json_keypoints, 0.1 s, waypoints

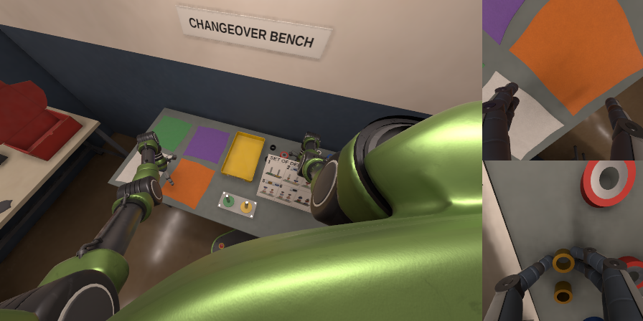R 385 -537 18, 1 0 -100, 72 -69 0, 26, tips 0 -22 146, 12 20 147, -12 22 147. L 600 220 124, 0 0 -100, -100 0 0, 126, tips 0 75 145, 12 -74 147, -12 -74 147. Base. Head -22 62. Camera 95 -26 981, 43 -17 -88, -37 -93 0
{"right": {"points": [384.3, -537.9, 137.7, 368.6, -521.6, 17.7, 401.8, -553.3, 17.8], "thumb": [0.0, -22.1, 145.9], "index": [11.5, 20.0, 146.8], "middle": [-11.5, 21.7, 147.2]}, "left": {"points": [600.1, 219.5, 243.9, 526.8, 219.6, 124.0, 672.9, 219.6, 123.7], "thumb": [0.0, 75.2, 145.4], "index": [11.5, -74.1, 146.5], "middle": [-11.5, -74.1, 146.5]}, "base": [0.0, 0.0, 0.000], "head": [-0.383, 1.083]}

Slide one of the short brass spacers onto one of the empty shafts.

{"right": {"points": [385.6, -536.7, 137.5, 374.9, -527.5, 17.5, 395.2, -546.9, 17.5], "thumb": [0.0, -11.1, 141.4], "index": [11.5, 13.0, 143.9], "middle": [-11.5, 12.6, 143.8]}, "left": {"points": [600.1, 219.8, 243.9, 526.9, 219.9, 123.9, 673.0, 219.8, 123.8]}, "base": [-0.1, -0.5, 0.000], "head": [-0.386, 1.082]}
